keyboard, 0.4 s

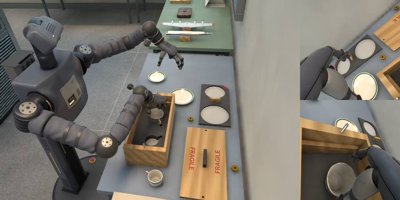R -34 949 1006, 0 100 1, 72 0 70, 91, tips 15 -6 124, 24 100 125, 6 100 125, -10 40 65, -22 39 58. L 51 756 1139, 0 100 0, -96 0 29, 96, tips 15 12 123, 23 -106 124, 6 -106 125, -10 -40 67, -21 -39 60. Base. Camera 1054, -5 66 75, 100 7 0

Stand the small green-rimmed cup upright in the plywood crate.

R> a1 r55 s9 q1 x23 thumb 0 14 1 index -1 -8 1 middle 0 -8 0 ring 0 0 -1 little 0 0 -2
